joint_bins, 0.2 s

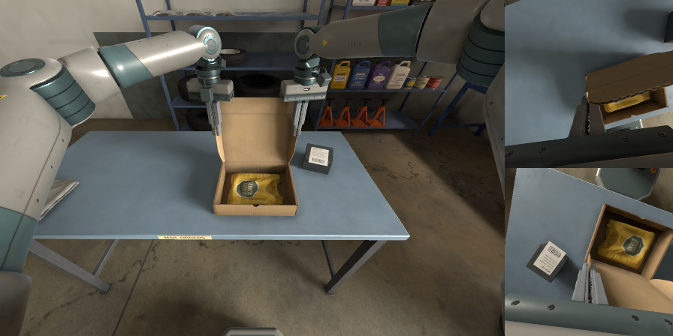R joints 119 20 -121 74 -58 80 34, 705 -152 236, 0 0 -100, -17 99 0, 3. L joints 103 22 -91 73 100 -97 42, 706 126 237, 0 0 -100, -18 -98 0, 3. Torso joints 645. Base. Head 0 42. Camera 140 0 576, 74 0 -67, 0 -100 0

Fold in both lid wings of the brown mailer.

129 126 126 127 131 127 150 12 130 127 125 129 129 131 152 12 128 128 128 128 128 128
